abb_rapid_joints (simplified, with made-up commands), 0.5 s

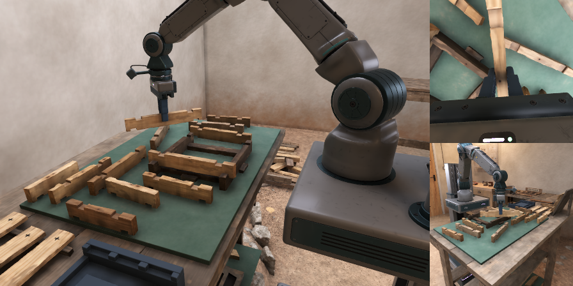R joints 25 43 28 86 -22 56 -42, 635 -72 126, 1 1 -100, 76 -65 0, 18. Torso joints 529. Base. Camera 88 676 423, 40 -83 -40, -90 -43 -2
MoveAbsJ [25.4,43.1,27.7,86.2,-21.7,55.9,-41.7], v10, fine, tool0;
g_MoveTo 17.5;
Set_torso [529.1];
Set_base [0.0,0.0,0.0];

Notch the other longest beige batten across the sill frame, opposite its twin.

MoveAbsJ [29.4,29.3,19.9,111.2,-13.5,42.1,-17.6], v300, fine, tool0;
g_MoveTo 0.0;
Set_base [0.1,0.0,0.0];
